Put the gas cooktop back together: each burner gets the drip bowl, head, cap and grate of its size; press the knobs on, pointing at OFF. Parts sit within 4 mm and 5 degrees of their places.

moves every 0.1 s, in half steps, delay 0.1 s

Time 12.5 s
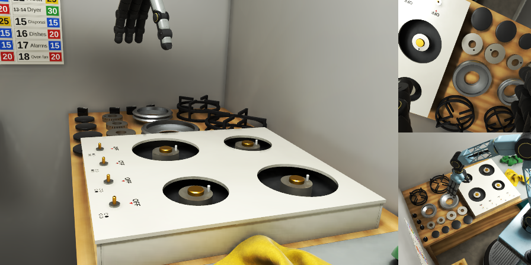C517 R465512499500600500439500579152t500408676i530590678m500590678r470590678e411377420

hold
R500500515t500503500i500497500m500497500r500497500
R497498539t500505500i500495500m500495500r500495500
R497508570t500503500i500498500m500498500r500498500
R496522593t500510503i500496501m500496501r500496501
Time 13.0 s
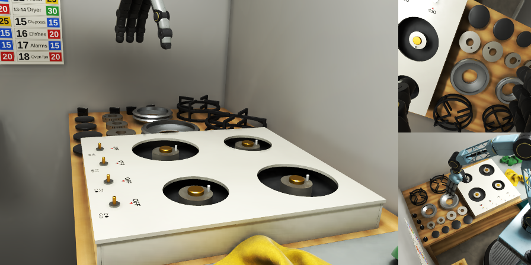C517 R465513506500600500439500579151t500412676i530586678m500586678r470586678e413379424

R497540603t500500499i500499500m500499500r500499500
R497548603t500505502i500497501m500497501r500497501
R494552600502500501500t500513503i500493502m500493502r500493502
R495554598t500501500i500500499m500500499r500500499
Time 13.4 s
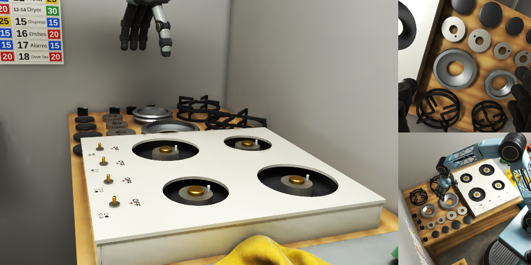C517 R464522527500600499439500579141t500418678i530582680m500582680r470582680e421389439

R497560597t500505501i500498500m500498500r500498500
R498564595t500491497i500504498m500504498r500504498
R497570591504500499500
R496574586i500503499m500503499r500503499
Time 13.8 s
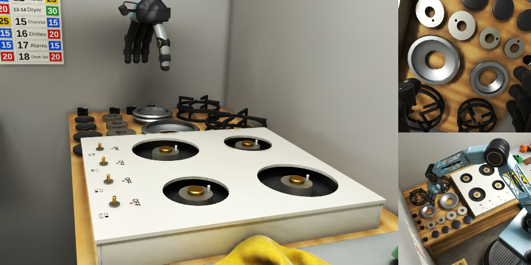C517 R463535546499600500439500579144t500416677i530583678m500583678r470583678e427402456

R498578580
R499584577
R499590568
R499594560502500501500
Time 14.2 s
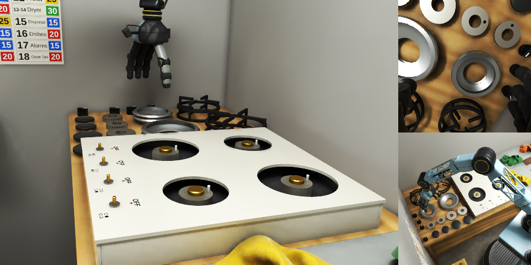C517 R462552562499600500439499579148t500413676i530585678m500585678r470585678e430418470

R499588546
R499578531
R501550517
R500522506
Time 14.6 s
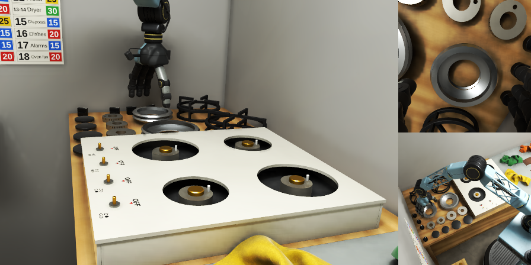C517 R462567569499600500439499579149t500413676i530585678m500585678r470585678e432431479

hold
hold
R501502498
R504520499
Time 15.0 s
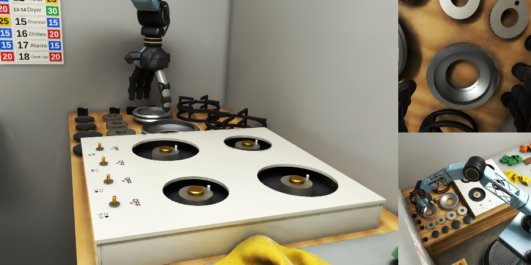C517 R462568569499600501439499579149t500413676i530585678m500585678r470585678e432431479

R507536498
R505546497
R502540499t500502500i500498500m500498500r500498500
R500526500t500505500i500495500m500495500r500495500
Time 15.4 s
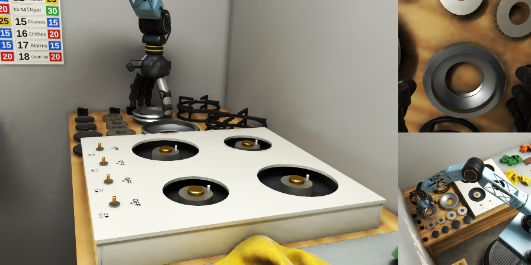C517 R463576569499600501439499579148t500413676i530584678m500584678r470584678e434436481

R500512500t500508500i500492500m500492500r500492500
R500502500t500510500i500490500m500490500r500490500
Rt500509500i500490500m500490500r500490500
Rt500499500i500501500m500499500r500501500
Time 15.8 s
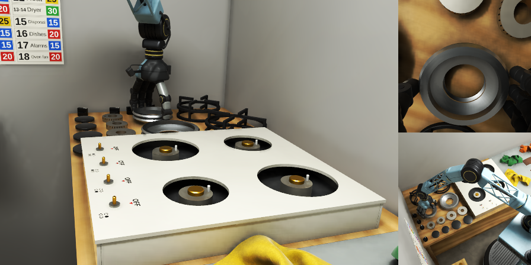C517 R463578569499600501439499579132t500421676i530573678m500577677r470573678e434437481

Rt500500501i500501500m500497501r500501500
Rt500506503i500499501m500495502r500499501
Rt500511503i500495501m500493502r500495501
hold
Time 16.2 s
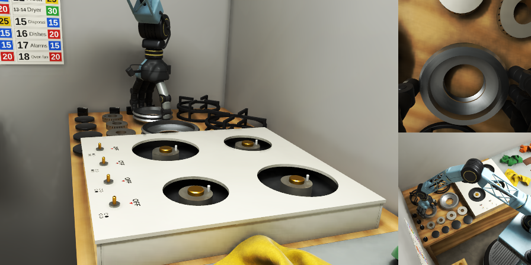C517 R463577569499600501439499579133t500422677i530572679m500577678r470572679e434437481

R500500500t500511501i500494500m500488501r500494500
hold
Rt500511501
hold
R500496500m500490502r500497501
R500484500
R503468497
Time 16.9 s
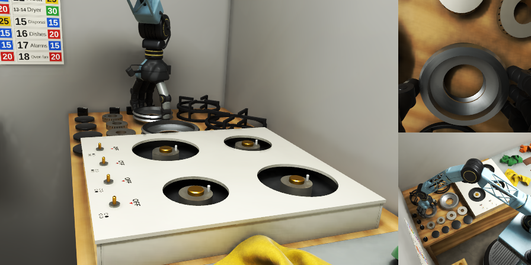C517 R463577569499600501439499579131t500421676i530570678m500576677r470570679e434437481

R514450481
R528440460
R545444436
R558456421500500500500
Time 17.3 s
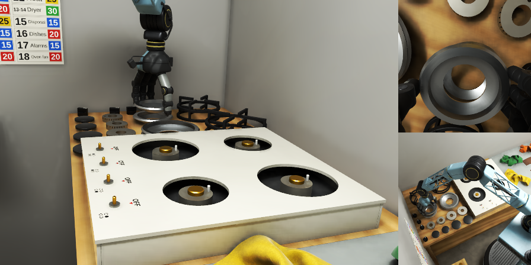C517 R466567564499600501439499579131t500422676i530570678m500576677r470570679e435427474

R565470412
R567476411
R567482411
R565486411
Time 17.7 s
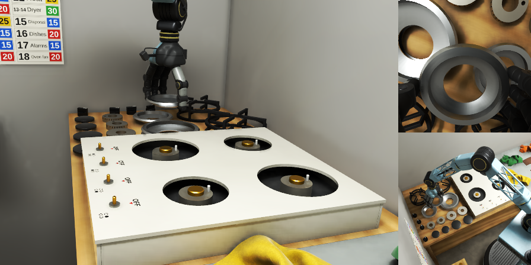C517 R480561547499600502439498579131t500422676i530570678m500576677r470570679e442419462

R568488409
R568492409
R568492409
R566496409
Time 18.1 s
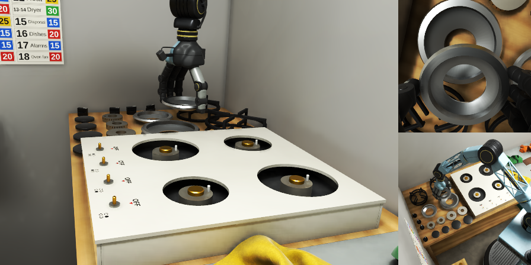C517 R494559528499600502439498579131t500422676i530570678m500576677r470570679e448415450

R568496409
R570498408
R570498410
R568500409e524496453
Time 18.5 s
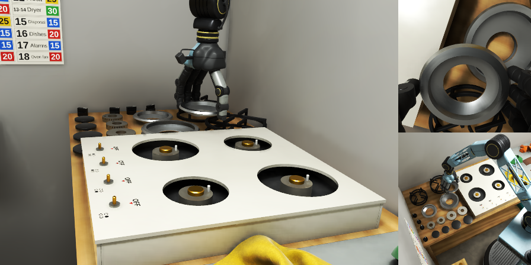C517 R508559510499600501439498579131t500422676i530570678m500576677r470570679e455413438

R566502409
R566504409
R568506409
R567508411
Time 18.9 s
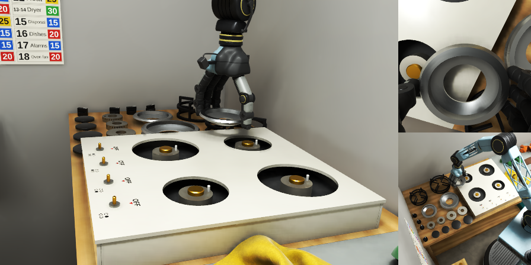C517 R521559491499600501439498579131t500422676i530570678m500576677r470570679e461413428

R555510424
R541508443
R523504469
hold
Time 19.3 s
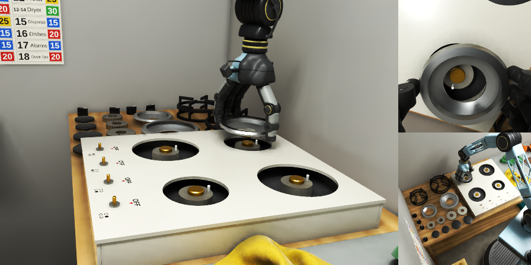C517 R532561477499600501439498579131t500422676i530570678m500576677r470570679e465415421

hold
hold
R495512496499500498500
R491526493497500495500
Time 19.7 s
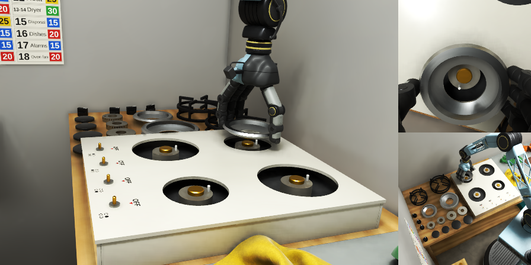C517 R532561477499600501439499579131t500422676i530570678m500576677r470570679e465415422

R491530495
R496522499t500509502i500497501m500491502r500498500
R501512498t500503501i500499500m500497501r500499500
Rt500499500i500501500m500501500r500501500
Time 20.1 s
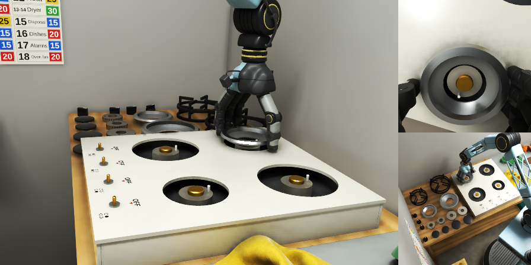C517 R531567476501600500439501579132t500421676i530571678m500576678r470570679e466416423

hold
Rt500499500i500501500m500501500r500501500
Ri500501500m500501500r500501500
Rt500497500i500503500m500503500r500504500
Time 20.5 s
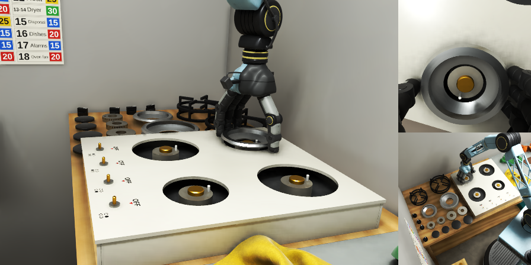C517 R531567476501600500439500579135t500420676i530572678m500578677r470571679e466417423

Rt500495500i500510500m500505500r500510500
Ri500513500r500513500
Ri500512499r500507499
R499500502501500498500i500504500m500500501
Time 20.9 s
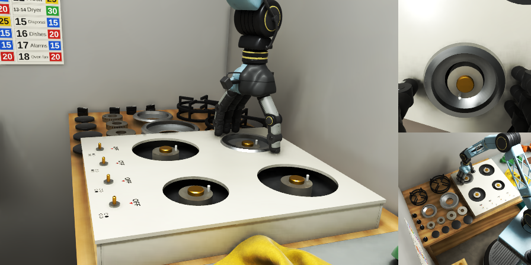C517 R531567476501600500439500579145t500415676i530583678m500583677r470583679e466417423

Ri500498500
R500498500
R500492500i500497500
R500484500t500501500
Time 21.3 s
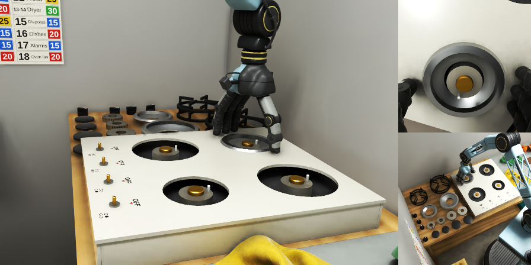C517 R531567476502600500439501579145t500415676i530583678m500583678r470583678e465416423

R500474500t500501500
R501470498
R500478500
hold
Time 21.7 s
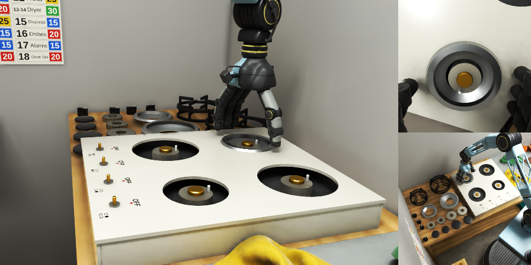C517 R531562476502600501439501579144t500416676i530582678m500583678r470583678e463413422

hold
hold
Ri500501500
Rt500494497i500506498m500505498r500506498
Rt500482492i500518493m500517493r500518493
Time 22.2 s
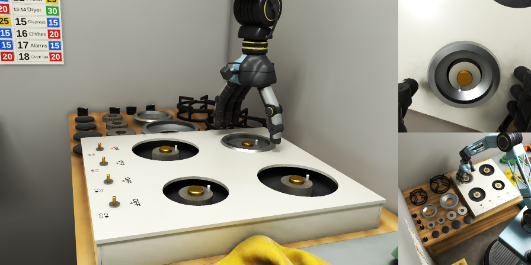C517 R531561476502600500439501579144t500415676i530583678m500583678r470583678e463413422

Rt500472485i500528487m500528487r500528487
Rt500471482i500529484m500529484r500528484
Rr500519488
hold
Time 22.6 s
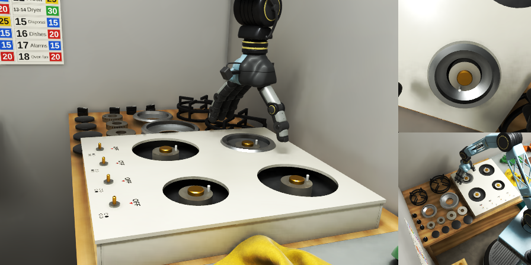C517 R531561476502600500439501579152t500388662i530613664m500613664r470613664e463413422

hold
Rm500502499
R498496501t500501501i500498501m500498501r500498501
R487480511t500505505i500494503m500493504r500494503
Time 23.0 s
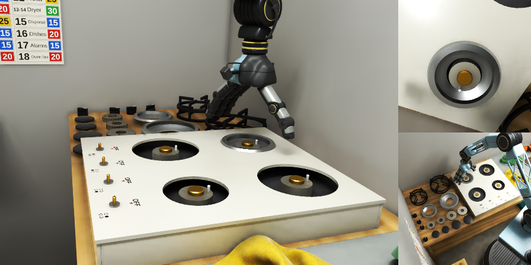C517 R531561476502600500439501579152t500381656i530617661m500618660r470617661e463413422

R472464525t500508508i500491506m500490507r500491506
R448462550t500510509i500489507m500489507r500489507
R428474569499500502500t500505505i500496503m500497502r500496503
R415490580t500506505i500496504m500497502r500496503
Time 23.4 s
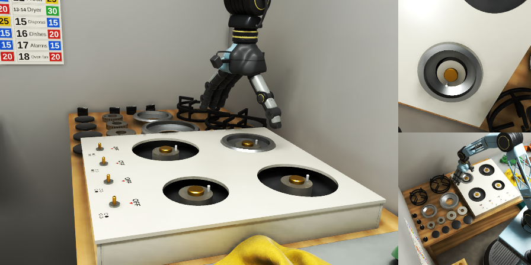C517 R522555485501600501439500579152t500389664i530606668m500607668r470607667e457408426

R415500580t500503502i500500501r500499500
R415508580501500502500t500507504i500496502m500495503r500496502
R417514580t500502502i500498501m500498502r500498502
R417522580t500501501m500499501
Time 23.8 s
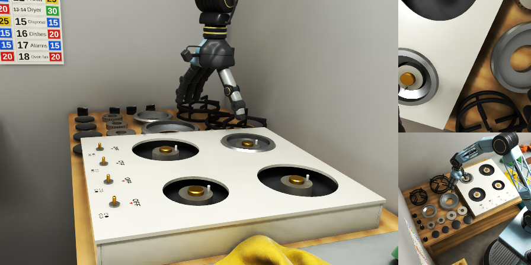C517 R504556501500600501439499579152t500394668i530604670m500604670r470604669e450407435

R417528578
R418534576501500502500
R423540574
R437542559
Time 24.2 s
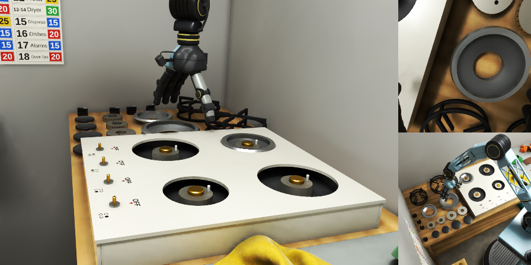C517 R487563517499600501439499579152t500394668i530604670m500604670r470604670e446410447

R454542543
R477526522
hold
hold
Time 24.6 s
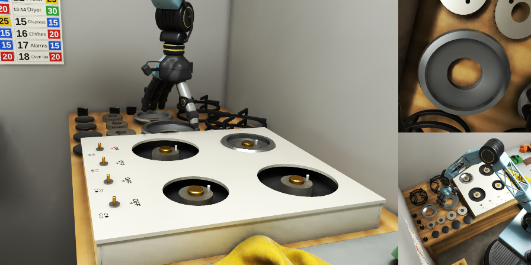C517 R481568523499600501439499579152t500394668i530604670m500604670r470604670e444413453

hold
R498518499
R497538497
R497548497
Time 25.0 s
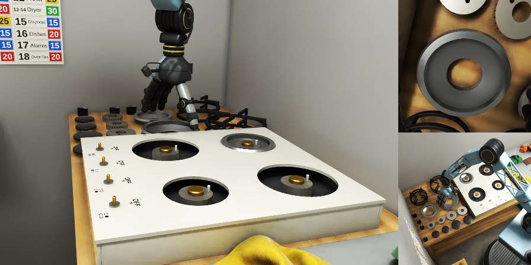C517 R481572522499600501439498579152t500394668i530604670m500604670r470604670e445415454

R498540499t500503502i500497502m500498502r500497502
R500526500t500507504i500494504m500494504r500494504
R500512500t500510506i500491506m500491506r500491506
Rt500511506i500490506m500489506r500489506
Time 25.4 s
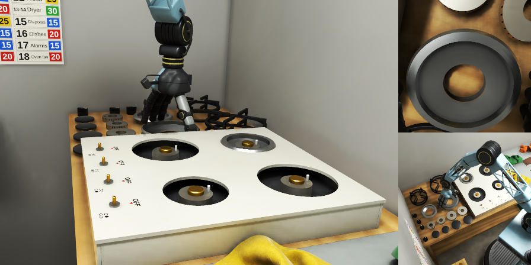C517 R481578522499600501439498579152t500399671i530599673m500599673r470599673e447419456

Rt500510505i500489505m500489505r500488505
R500500500t500498499i500488503m500499501r500488503
Rt500499500i500501500m500497501r500501500
Rt500506503i500503500m500496502r500502500
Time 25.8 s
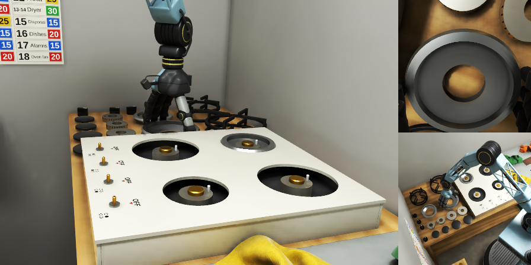C517 R481578522499600501439498579152t500400672i530589677m500595676r470590677e447419456

Rt500514506i500501500m500494502r500500501
Ri500495502r500495502
Rt500513506i500492503m500489505r500491504
Rm500487505
Rt500512505
R500500500i500495502m500489504
